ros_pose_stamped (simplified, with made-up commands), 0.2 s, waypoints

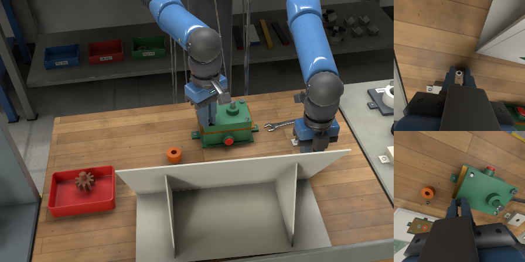R 543 -33 90, 0 0 -100, -60 80 0, 12. L 620 223 13, 0 0 -100, 11 -99 0, 22. Base. Camera 1353 -45 839, -72 -1 -70, 2 100 -4
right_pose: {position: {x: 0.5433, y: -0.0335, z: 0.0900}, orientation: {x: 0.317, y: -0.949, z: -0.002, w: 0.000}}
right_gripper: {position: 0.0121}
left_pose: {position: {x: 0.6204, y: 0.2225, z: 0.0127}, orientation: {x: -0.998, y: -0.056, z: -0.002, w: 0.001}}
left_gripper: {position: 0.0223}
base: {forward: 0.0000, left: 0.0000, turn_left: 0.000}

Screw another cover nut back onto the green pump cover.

right_pose: {position: {x: 0.5432, y: -0.0343, z: 0.0896}, orientation: {x: 0.275, y: -0.962, z: -0.001, w: 0.001}}
right_gripper: {position: 0.0201}
left_pose: {position: {x: 0.6200, y: 0.2225, z: 0.0132}, orientation: {x: -0.998, y: -0.056, z: -0.002, w: 0.001}}
left_gripper: {position: 0.0003}
base: {forward: 0.0002, left: -0.0006, turn_left: 0.000}
